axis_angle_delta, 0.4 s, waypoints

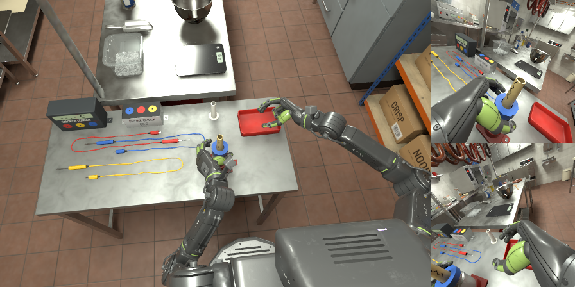R 544 -34 185, 1 83 -56, 100 -1 1, 45, tips 15 17 124, 24 77 126, 6 77 125, -10 40 66, -22 39 59. L 459 128 142, 65 -49 -59, -60 -80 0, 69, tips 15 -4 124, 23 -88 125, 6 -88 126, -10 -41 63, -22 -40 57. Base. Camera 66 168 995, 44 -3 -90, -10 -99 -1

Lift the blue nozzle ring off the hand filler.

right position: 0.0 0.0 0.0; gripper: 4.5; thumb: 0.0 0.0 0.0; index: 0.0 0.0 0.0; middle: 0.0 0.0 0.0; ring: 0.0 0.0 0.0; little: 0.0 0.0 0.0
left position: 0.2 0.1 0.0; rotation: -0.01 -0.01 -1.00 35.0; gripper: 6.7; thumb: 0.0 -0.1 0.0; index: 0.0 0.0 0.0; middle: 0.0 0.0 0.0; ring: 0.0 0.0 0.3; little: 0.0 0.0 0.3
base: 0.0 0.0 0.0
